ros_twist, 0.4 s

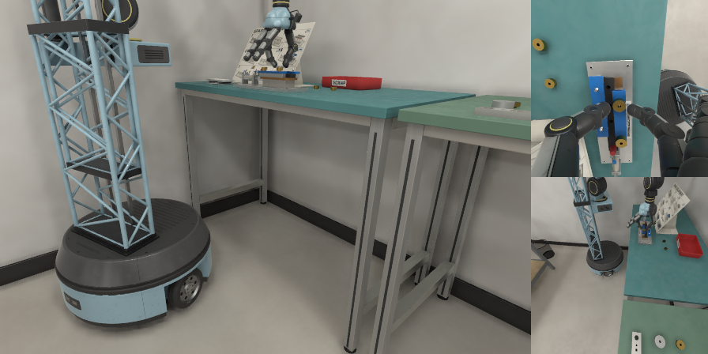R 351 -493 956, 0 0 -100, -90 43 0, 27, tips 0 -28 176, 30 124 157, 0 23 177, -30 124 157. Base. Camera -734 -1065 951, 81 47 -35, 50 -86 1

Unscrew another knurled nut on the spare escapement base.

twist: {linear: {x: 0.001, y: -0.001, z: -0.019}, angular: {x: 0.00, y: 0.00, z: 0.00}}
gripper: {position: 0.029}
thumb: {thumb_x: 0.000, thumb_y: -0.001, thumb_z: 0.002}
index: {index_x: 0.000, index_y: 0.004, index_z: -0.003}
middle: {middle_x: 0.000, middle_y: 0.008, middle_z: 0.003}
ring: {ring_x: 0.000, ring_y: 0.005, ring_z: -0.005}
cmd_vel: {linear: {x: 0.000, y: 0.000}, angular: {z: 0.000}}
